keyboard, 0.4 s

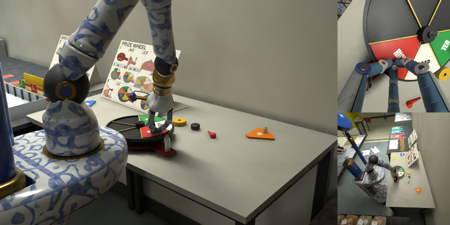R -57 503 1199, -17 96 24, 51 -12 85, 7, tips 0 -12 146, 10 5 146, -11 6 146. Base. Camera 576, -1 35 94, 100 2 0

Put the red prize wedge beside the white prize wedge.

> f2 i1 x7 index 0 1 1 middle -1 -1 0
